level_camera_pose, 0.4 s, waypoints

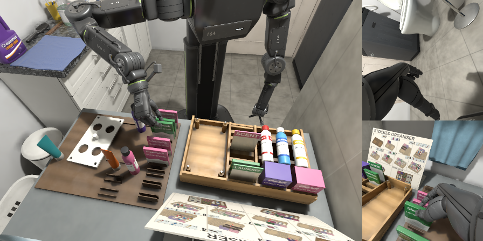R -88 504 402, 50 87 -5, -18 4 -98, 0, tips 12 30 105, 13 50 106, 5 37 60, -8 34 53, -18 33 48. L 463 1036 874, -25 87 42, -88 -3 -47, 81, tips 13 10 103, 18 -89 104, 3 -90 105, -11 -90 102, -24 -88 86. Base. Camera 1428, -3 78 63, 100 4 0
R478626351550587495482504402000t500500500i500500500m500500500r500500500l500500500 L616759468475587542412497453081t500500500i500500500m500500500r500500500l500500500 B500500500

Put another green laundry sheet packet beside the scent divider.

R498612344550586499482509402000t500504499i500496499r500501499
